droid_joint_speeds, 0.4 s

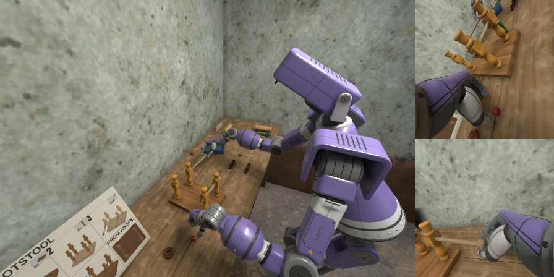R joints 57 12 -3 64 57 -53 3, 672 -131 891, 14 73 -68, 99 -8 11, 16, tips 15 28 124, 23 60 126, 7 59 125, -11 43 56. L joints 26 34 1 103 44 -65 -42, 492 312 825, 20 23 -95, -75 67 0, 41, tips 16 -19 124, 24 -75 125, 6 -75 125, -10 -40 66. Torso joints 457. Base. Camera 191 734 1583, 41 -77 -50, -89 -45 -4

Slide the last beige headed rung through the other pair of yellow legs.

[0.02, 0.02, -0.21, -0.01, 0.06, 0.13, 0.12, 0.98, 0.000, 0.000, 0.000, 0.000, 0.000, 0.000, 0.000, 0.000, 0.000, 0.000, 0.000, 0.000, 0.00, 0.00, 0.00, 0.00, 0.00, 0.00, 0.00, 0.58, 0.000, 0.000, 0.000, 0.000, 0.000, 0.000, 0.000, 0.000, 0.000, 0.000, 0.000, 0.000, 0.000, 0.000, 0.000, 0.000]
